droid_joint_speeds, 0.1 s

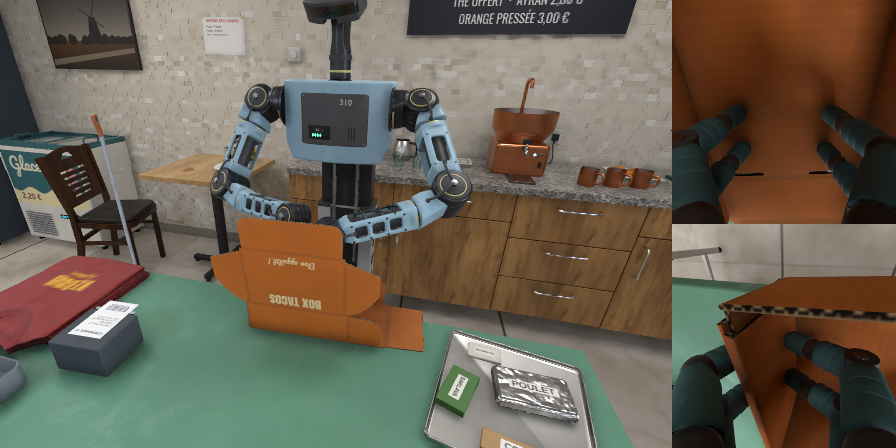R joints 29 19 -65 98 16 -104 -31, 401 -100 822, 19 -30 -94, 0 95 -31, 7, tips 18 -16 128, 19 7 125, -19 7 126, -19 -16 128. L joints 48 26 -82 89 52 -79 65, 413 72 797, 0 0 -100, -100 -2 0, 62, tips 19 39 131, 19 -39 131, -19 -39 131, -19 39 131. Torso joints 773. Base. Camera 1094 264 1364, -88 -23 -41, -26 97 2

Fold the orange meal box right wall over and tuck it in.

[-0.02, 0.04, 0.01, 0.05, 0.00, 0.00, 0.00, 1.00, 0.000, 0.047, -0.010, 0.000, -0.014, 0.018, 0.000, -0.030, 0.008, 0.000, 0.045, -0.008, 0.00, -0.01, 0.00, 0.00, 0.00, 0.00, 0.00, 0.44, 0.000, 0.000, 0.000, 0.000, 0.000, 0.000, 0.000, 0.000, 0.000, 0.000, 0.000, 0.000, 0.000, 0.000, 0.000, 0.00]
